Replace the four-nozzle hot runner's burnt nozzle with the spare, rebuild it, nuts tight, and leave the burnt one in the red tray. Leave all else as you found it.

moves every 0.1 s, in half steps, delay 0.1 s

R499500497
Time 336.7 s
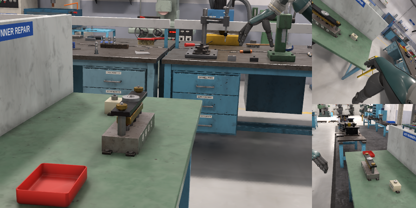C514 R602545680500600500403500526096t515488623i521606624m504606625r487607622l472604602e687547658

R501502498
R501510498e501512498
R501522498e500526500
R499536497e500540500
R499546497e501546498
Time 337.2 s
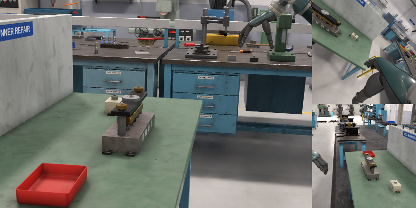C514 R602548680500600500403500526096t515488623i521606624m504606625r487607622l472604602e687551658

R499556497e504552493
R500554496e504552493
R500548496e502548497
R499542497e500546500
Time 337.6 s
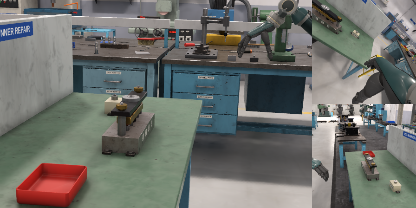C514 R602559680500600500403500526096t515488623i521606624m504606625r487607622l472604602e688561657

R501544498e500546500
R501544498e500548500
R501546498e500548500
R499544497e500548500
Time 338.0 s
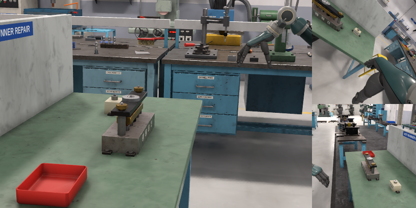C514 R602568680500600500403500526096t515488623i521606624m504606625r487607622l472604602e688570657

R499544497e500546500
R499544497e500546500
R499546497e501548498
R501546498e501548498
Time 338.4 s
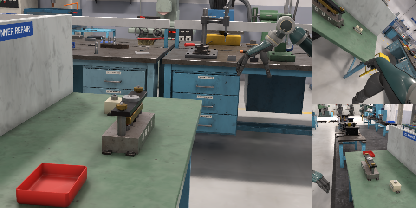C514 R602577680500600500403500526096t515488623i521606624m504606625r487607622l472604602e688579658

R501544498e500548500
R501546498e500548500
R499544497e500548500
R499538497e498544503
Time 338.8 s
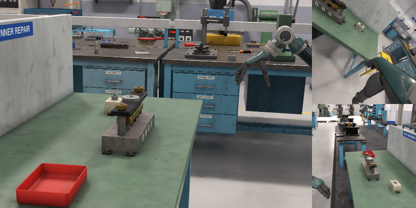C514 R602587680500600500403500526096t515488623i521606624m504606625r487607622l472604602e688589658

R499526497e497534505
Re498520503
R501502498
hold
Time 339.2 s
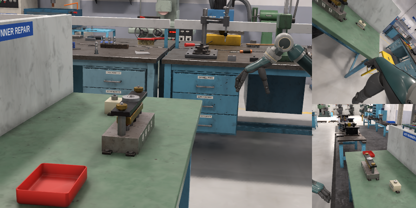C514 R602591680500600500403500526096t515488623i521606624m504606625r487607622l472604602e687593659

hold
hold
B501501500
B508503502
B519507504
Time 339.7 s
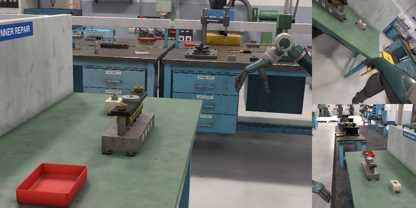C514 R602591680500600500403500526096t515488623i521606624m504606625r487607622l472604602e686593658

B532513507
B543518509
B552521511
B558523512
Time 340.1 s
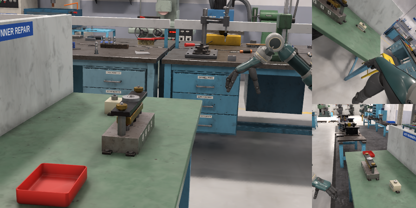C514 R586591677500600500403500524096t515488623i521606624m504606625r487607622l472604602e667593657

B561525512
B562526512
B560524512
B555522512
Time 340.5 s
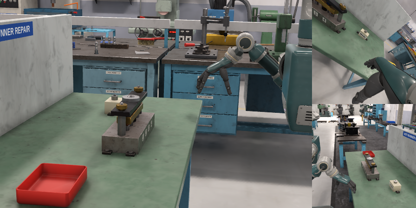C514 R555591671500600500402500521096t515488623i521606624m504606625r487607622l472604602e637593653

B547519510
B537515508
B526510505
B513505503
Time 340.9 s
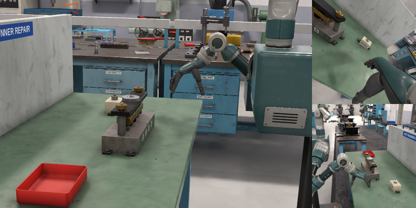C514 R532592666501600500402501518096t515488623i521606624m504606625r487607622l472604602e617593651

hold
hold
hold
hold
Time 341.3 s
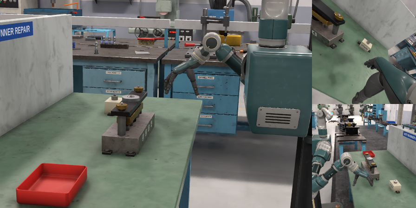C514 R531591666500600500402500518096t515488623i521606624m504606625r487607622l472604602e617593651

hold
hold
hold
hold
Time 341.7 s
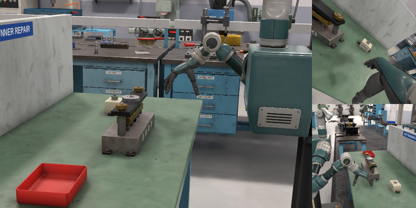C514 R530591665500600500402500518096t515488623i521606624m504606625r487607622l472604602e616593651

hold
Re484520495
Re468536491
Re455544488
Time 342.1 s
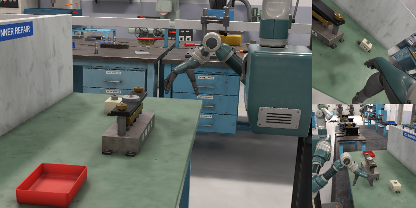C514 R530591665500600500402500518096t515488623i521606624m504606625r487607622l472604602e613597650

Re454542487
Re452540486
R501498498e450538485
R499496497t500501501i500499501m500498500r500498500l500499501e447534486
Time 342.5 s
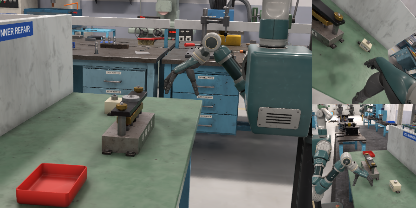C514 R530592665500600500402500518096t515488623i521606624m504606625r487607622l472604602e604605647

R493484484500502500500t500507501i500493501m500493500r500493500l500495503e456516498
R485468467500506500500t500511501i500488501m500488500r500488500l500492504e467492515
R472456440501518498500t500515501i500486501m500488500r500488500l501492504e472470530
R458454412501532498500t500513500i500488500m500488500r500488500l501492504
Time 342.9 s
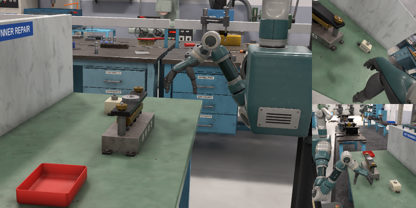C514 R528588661500600500402500521084t515497624i521595626m504597625r488597622l472598606e596604650

R451462398500548500500t500512500i500489500m500488500r500488500l500492503
R451468398500558500500t500513500i500490500m500488500r500488500l500491502e463404566
R461478419499552502500t500513500i500489500m500488500r500488500l500488501e472390563
R476488447499536502500t500504500i500498500m500499500r500495500l500492500
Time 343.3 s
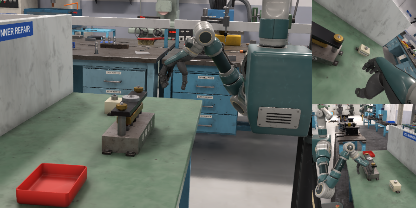C514 R518580643501600501414500552052t515514624i521581626m504581625r488581622l473586609e589586662

R489494469497520501500t501519497i500490499m500495499r500495500l500492500
R492494476497514501500t500501500i500496500m500495500r500497500l500499500
R491494477498514499500t500499500m500495500r500497500l500497500
R489494476500514500500i500501500m500498500e488452516
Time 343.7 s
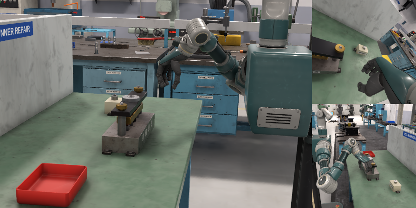C514 R515579637500600500423500564034t515524624i521573625m504575625r488575622l473578609e586574666

R490494475500514500500e481454512
R490494475499514502500e480460509
R490494475499514502500e479460508
R490496475500512500500e480450506
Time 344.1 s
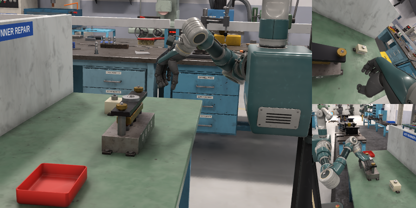C514 R513578632500600500430500571038t515520624i521573625m504574625r488574622l472576609e581566668

R491494477500512500500e481446504
R491496477498514499500e484446507
R492496479498514499500e480446502
R492496479500514500500e480446502
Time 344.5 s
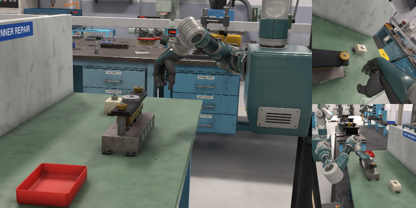C514 R511578628500600500437500577038t515520624i521573625m504574625r488574622l472576609e575556669

R493496477500514500500
R493498477498514499500
R492498479498514499500
R491494480500514500500e487432494
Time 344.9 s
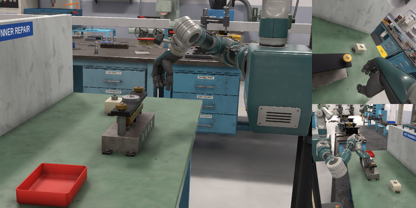C514 R509577624501600499445501583038t515520624i521573625m504574625r488574622l472576609e569549668

R492494479502512501500e485432490
R492492479502514501500e480442490
R491494477501514498500e471458489
R492496476501514498500e470464488
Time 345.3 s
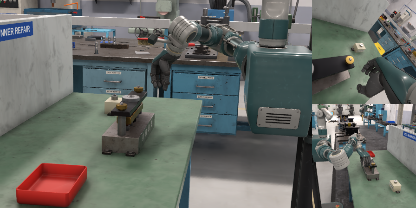C514 R507576620500600500453500588038t515520624i521573625m504574625r488574622l472576609e564537666

R479492454500530500500e434430463
R463486420500554500500e385394423
R448484394501572498500e361386391
R444484387503576499500e370404373
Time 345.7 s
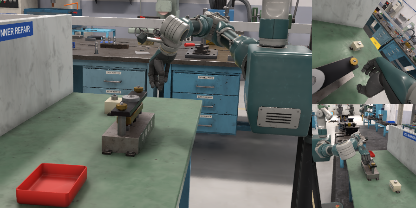C514 R501574609500600500477500597038t515520624i521573625m504574625r488574622l472576609e544519652

R447486389503576499500e396416366
R449486390500574500500e420418357
R447488389499572502500e441422347
R445490388499568502500e463418326
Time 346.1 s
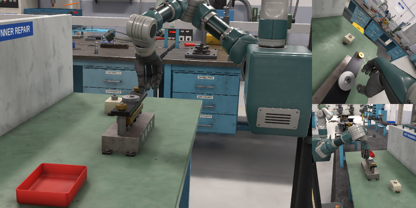C514 R490572587501600500529499596038t515520624i521573625m504574625r488574622l472576609e526502623

R448492391499556502500e476434324
R449492397499540502500e480464343
R460500418499522502500e478498389
R472506442e480512431
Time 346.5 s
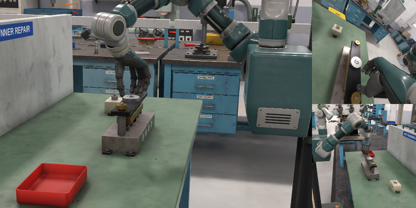C514 R480571566501600500560499580038t515520624i521573625m504574625r488574622l472576609e522494592

R487508468e485512467
hold
R502500497500500500500
hold
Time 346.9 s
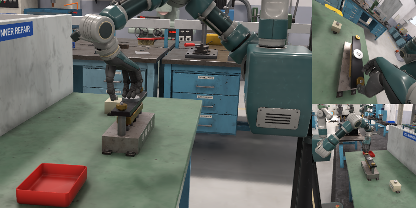C514 R477572560500600500562500579038t515520624i521573625m504574625r488574622l472576609e520495588

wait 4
R504500498
hold
hold
hold
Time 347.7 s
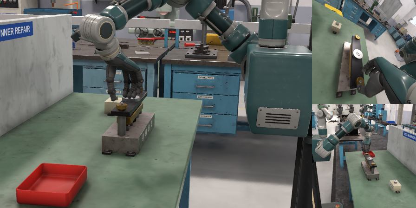C514 R477572561500600500562500579038t515520624i521573625m504574625r488574622l472576609e520495588

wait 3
R505508492500498500500
R507518485t500502500i500497500m500498500r500497500l500498500e498502485
R506534487500498500500t500508500i500492500m500492500r500491500l500492500e494506480
R504538493t500502500i500498500m500498500r500495500l500494500e493508481
R504530498t500509499i500496499m500498500r500495500l500495500
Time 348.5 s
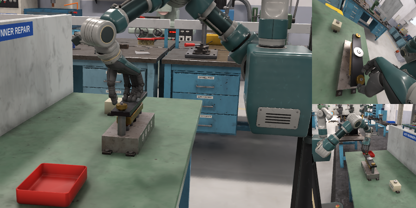C514 R478576559500600500561500579029t515524624i521568625m504569625r488568622l472571609e519496585

Rt501520495i500490498m500496499r500496500l500496500
Rt503530489i499484495m500491497
Rt503529488i499484495
Rt503530489i499483495m500493498r500498500l500498500
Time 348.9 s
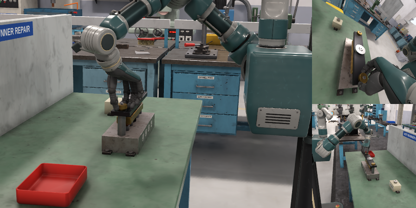C514 R478579558500600500561500579023t515529624i521567625m504567624r488564622l472566609e519496584

R504500500500492500500t503529489
R504500500500454500500e491512532
R503500499500410500500e496508552
R503500499497384501500
